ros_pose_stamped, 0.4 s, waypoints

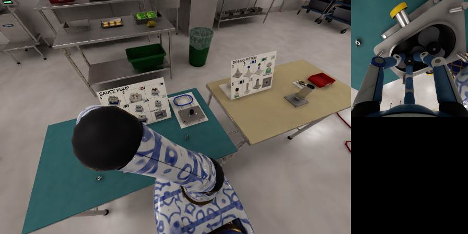R 350 265 152, 0 0 -100, -87 -49 0, 21, tips 0 -18 146, 16 9 146, -16 9 146. Base. Head -20 54. Camera 8 126 809, 55 -20 -81, -34 -94 0
pose: {position: {x: 0.3499, y: 0.2653, z: 0.1518}, orientation: {x: 0.864, y: -0.503, z: 0.001, w: 0.002}}
gripper: {position: 0.0208}
thumb: {thumb_x: 0.0000, thumb_y: -0.0184, thumb_z: 0.1460}
index: {index_x: 0.0159, index_y: 0.0090, index_z: 0.1464}
middle: {middle_x: -0.0164, middle_y: 0.0090, middle_z: 0.1461}
base: {forward: 0.0000, left: 0.0000, turn_left: 0.000}
head: {pan: -0.351, tilt: 0.951}

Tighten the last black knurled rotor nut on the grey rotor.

pose: {position: {x: 0.3491, y: 0.2658, z: 0.1526}, orientation: {x: 0.894, y: -0.449, z: 0.001, w: 0.002}}
gripper: {position: 0.0193}
thumb: {thumb_x: 0.0000, thumb_y: -0.0185, thumb_z: 0.1461}
middle: {middle_x: -0.0165, middle_y: 0.0090, middle_z: 0.1461}
base: {forward: -0.0002, left: -0.0002, turn_left: 0.000}
